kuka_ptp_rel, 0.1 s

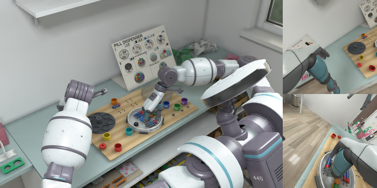R joints 117 50 -82 117 99 -59 -24, 619 -44 53, 0 -1 -100, 3 100 -1, 27, tips 22 25 153, 22 89 155, 8 56 79. L joints 125 81 -59 125 82 -88 43, 613 383 288, 0 0 -100, -100 0 0, 119, tips 22 14 152, 30 -130 154, 6 -130 154. Torso joints 275. Base. Camera -297 808 1147, 61 -52 -59, -65 -76 0

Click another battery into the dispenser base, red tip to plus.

R: PTP_REL {A1 -0.22, A2 -0.13, A3 0.14, A4 -0.44, A5 0.65, A6 -0.34, A7 -1.48}
R: GRIP(12.2)
